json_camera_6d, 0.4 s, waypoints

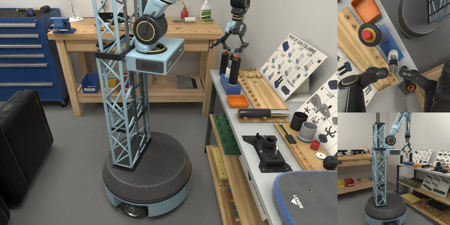R 374 -359 1420, -1 84 55, -84 -30 45, 24, tips 0 -25 158, 30 125 157, 0 22 160, -30 123 158. Base. Camera 1450, 1 -84 -55
{"arm": {"position": [0.374, -0.359, 1.420], "rotation": [-0.545, 0.455, -0.704, -0.838, -0.304, 0.452], "gripper": 0.024, "thumb": [0.000, -0.025, 0.158], "index": [0.030, 0.125, 0.157], "middle": [0.000, 0.022, 0.160], "ring": [-0.030, 0.123, 0.158]}, "base": [0.000, 0.000, 0.000]}

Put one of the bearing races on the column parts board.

{"arm": {"position": [0.374, -0.354, 1.423], "rotation": [-0.545, 0.455, -0.704, -0.838, -0.304, 0.452], "gripper": 0.024, "thumb": [0.000, -0.025, 0.158], "index": [0.030, 0.125, 0.157], "middle": [0.000, 0.022, 0.160], "ring": [-0.030, 0.125, 0.157]}, "base": [0.000, 0.000, 0.000]}
